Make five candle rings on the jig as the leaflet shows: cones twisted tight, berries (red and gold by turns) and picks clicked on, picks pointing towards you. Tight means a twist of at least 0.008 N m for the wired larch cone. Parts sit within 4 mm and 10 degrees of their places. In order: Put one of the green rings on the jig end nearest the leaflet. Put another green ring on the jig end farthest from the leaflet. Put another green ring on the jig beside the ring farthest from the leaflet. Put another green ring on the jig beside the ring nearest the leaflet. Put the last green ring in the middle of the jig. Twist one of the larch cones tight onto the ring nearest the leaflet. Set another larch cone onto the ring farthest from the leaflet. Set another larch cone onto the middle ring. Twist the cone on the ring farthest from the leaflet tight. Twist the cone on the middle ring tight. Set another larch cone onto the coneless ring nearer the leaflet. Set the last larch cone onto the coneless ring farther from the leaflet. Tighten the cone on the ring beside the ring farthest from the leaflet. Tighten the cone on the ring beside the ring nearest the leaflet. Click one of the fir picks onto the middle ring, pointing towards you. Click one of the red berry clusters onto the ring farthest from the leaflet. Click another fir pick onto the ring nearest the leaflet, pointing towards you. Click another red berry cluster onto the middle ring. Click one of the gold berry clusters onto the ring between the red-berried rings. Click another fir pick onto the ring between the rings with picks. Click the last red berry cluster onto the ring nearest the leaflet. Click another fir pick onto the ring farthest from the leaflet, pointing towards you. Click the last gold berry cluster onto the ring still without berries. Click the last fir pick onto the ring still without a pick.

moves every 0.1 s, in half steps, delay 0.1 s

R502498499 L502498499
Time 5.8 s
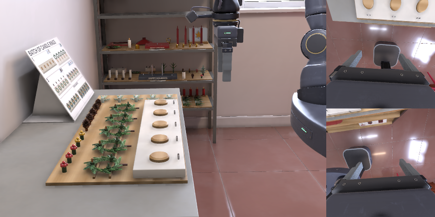C516 R568533656500600500505500600110e634463615 L538549505500600500505500600110e602464467

B503498500
B511493501
L500500500 B523487503
B534481504
B543476504
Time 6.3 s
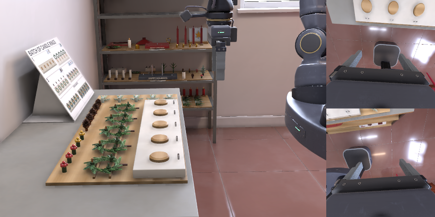C516 R562532660500600500505500600110e629463618 L533549509500600500505500600110e597464470

B549472505
B554469506
R500500500 B555468506
B555468506
B551471505
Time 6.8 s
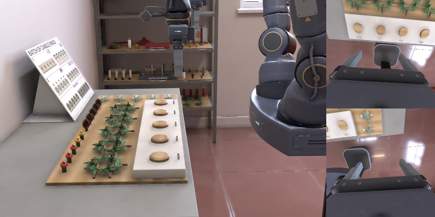C516 R532533675500600500503500600110e602463634 L506549524500600500503500600110e573464485

B545474505
B538478504
B528484503
B516491502
hold
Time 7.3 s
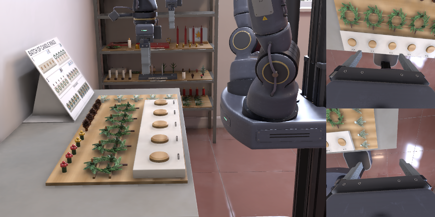C516 R510533687500600500501500600110e579463647 L486549535500600500501500600110e552464498

hold
hold
hold
hold
hold
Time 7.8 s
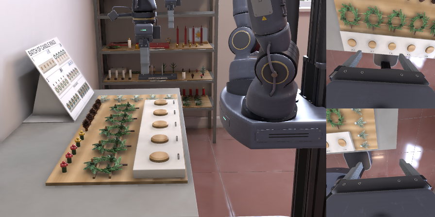C516 R510533686500600500501500600110e577463648 L486549535500600500501500600110e551464499

hold
R493510485500500500470 L498506490500500500470
R482524471 L492516482
R469542451 L486528469
R457556434 L479538459
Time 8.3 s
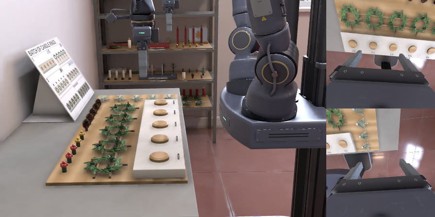C516 R507537682500600500501500600107e576464648 L485551532500600500501500600110e550465499

R447568419 L473548446
R440576409 L466558436
R436582404 L464564431
R437582406 L463566429
R438580408 L463564429
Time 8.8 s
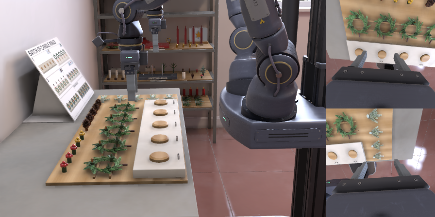C516 R492557660501600500501500600080e565466652 L476566516501600500501500600080e542468497

R438578408 L463564429
R436582404 L460566428
R437582406 L462564432
R439580409 L467558438
R443574414 L473552446
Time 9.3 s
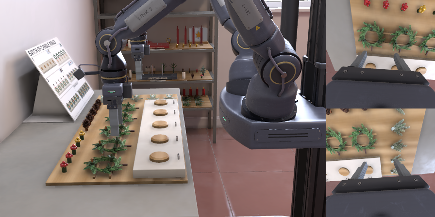C516 R475579635501600500501500600080e540475652 L466584498501600500501500600080e530477492

R452566429 L480544461
R465554448 L487536473
R480542470 L493528485
R492530488 L498518496
R499516498 L503508501
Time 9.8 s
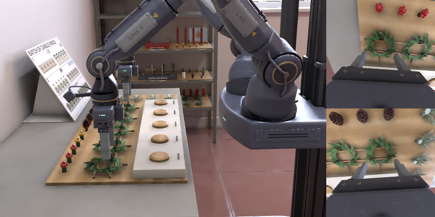C516 R465594620501600500501500600080e521485644 L462595490500600500501500600080e522485489

R502504499
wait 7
R503498501 L503498501
hold
R503498501
hold
hold
R503508501 L504508500500502500500
R503516501501502502500 L506518499
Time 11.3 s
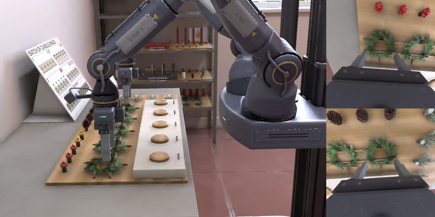C516 R465595620500600500501500600080e520486644 L462595490500600500501500600080e522485489

R503522501 L504522500
R502522499500500500478 L502520499500500500478
R500514500 L500514500
R500506500 L501508502
hold
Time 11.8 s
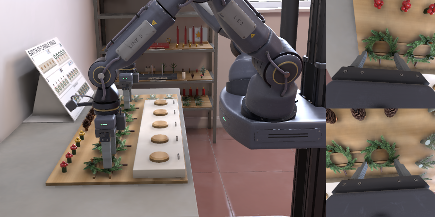C516 R465600620500600500502500600080e518488643 L462600490501600500502500600080e519488488

L503498501
hold
hold
R501498502500500500492 L502498499501500502492
hold
hold
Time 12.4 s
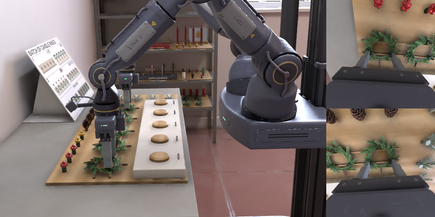C516 R465601620500600500502500600063e518489643 L462601490500600500502500600064e519488488

R502500499
hold
hold
R502480499 L503480501
R504460500e517486508 L503460501
R511446499 L510446502
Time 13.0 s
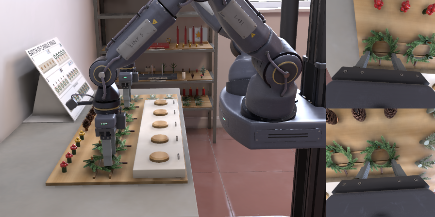C516 R465598620500600500502500600063e518488643 L462598490500600500502500600064e520487488

R522444501 L522444501
R552458498 L556460496
R587476498 L588476495
R613488497 L613488497
R622494497 L620494498
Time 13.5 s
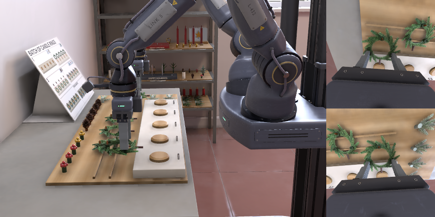C516 R479588619500600500502500600063e530479645 L476588490499600500502500600064e532477488

R608500496 L607500497499502498500
R587506498498502501500 L585506498
R550514499 L549514497
R524520500 L525520497
R508516498 L509516500
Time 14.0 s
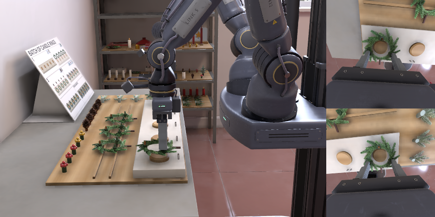C516 R501590619499600499503501600063e544471646 L498590489500600500503500600064e547470487

hold
hold
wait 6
R501500502
hold
hold
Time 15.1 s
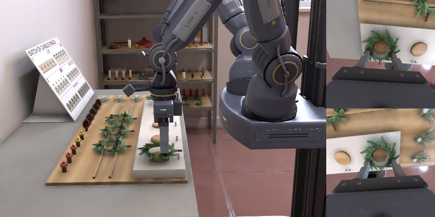C516 R501591619499600500503500600063e542471646 L498591489500600500503500600064e546470487

R500498500 L502498499
hold
R502500499
R502508499 L500506500
R500514500502498499500 L500514500
R500516500 L500518500498498501500
R500516500500500500500 L502518499
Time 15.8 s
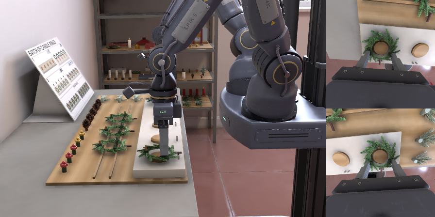C516 R501593619500600500502500600063e540472645 L498593489500600500503500600064e544471486

R503514501 L503514501
R503510501 L502510499
hold
hold
R502502499500500500517 L502500499500500500517
R502500499
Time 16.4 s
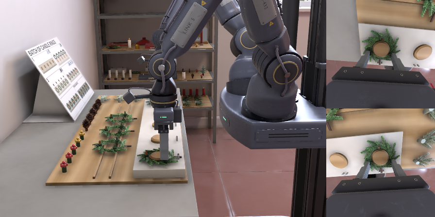C516 R501596619500600500502500600063e538473645 L498596489500600500502500600064e542472486

hold
hold
hold
hold
R501498502
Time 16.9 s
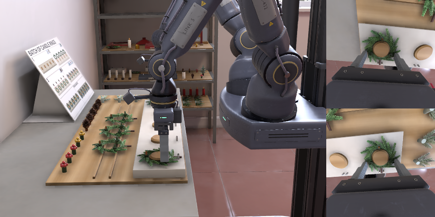C516 R501596619500600500502500600080e538473645 L498596489500600500502500600081e542472486

hold
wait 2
R502484499 L503484501
R499470498 L499468503
R487466486 L487464515
R469474470 L470472531
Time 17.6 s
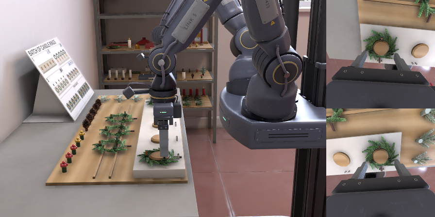C516 R500592619500600500502500600080e540472645 L498592489500600500502500600081e544471487

R445486453 L448486550
R428498439e438528476 L432496567
R413504426 L418502580
R410506423 L415504583
R415504425 L419506581
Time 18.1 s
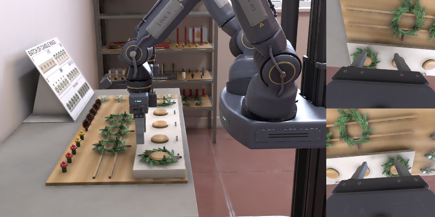C516 R482590603500600500502500600080e529477639 L480590505500600500502500600081e535473493

R423504432 L424506574
R435508444 L437506564
R452512458 L454510548
R473516475 L475516527
R491518489 L492520510
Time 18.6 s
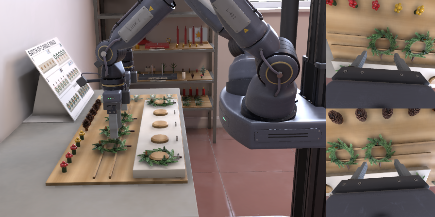C516 R465593588500600500502500600080e515487627 L463593522500600500502500600081e520482503

R499512498 L498512501
hold
hold
hold
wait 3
R501510502 L505510502
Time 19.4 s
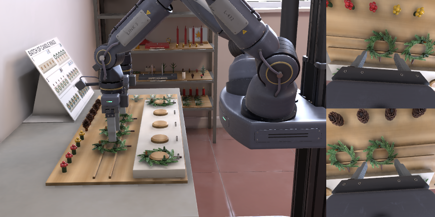C516 R464595587500600500502500600080e513489626 L462595522500600500502500600081e518484504

R501520502501500497500 L507520501500498500500
R503524501 L505526502
R503522501500500500477 L503522501500500500477
R503516501 L503516501
hold
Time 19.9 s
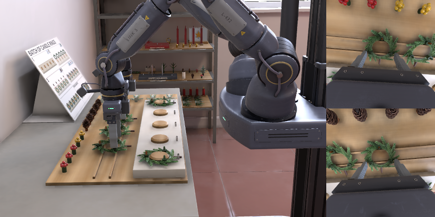C516 R464600587501600500502500600080e511491625 L463600522500600500502500600081e516486505

R502500499 L502500499
hold
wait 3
R501498502500500500492 L501498502500500500492
hold
hold
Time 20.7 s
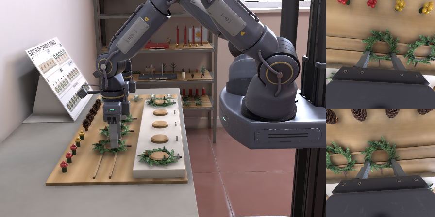C516 R464601587501600500502500600063e511492625 L463601522500600500502500600064e515486505

hold
R502484499 L502484499
R503468501 L502468499
R504452500 L504452500
R513448499 L512446501
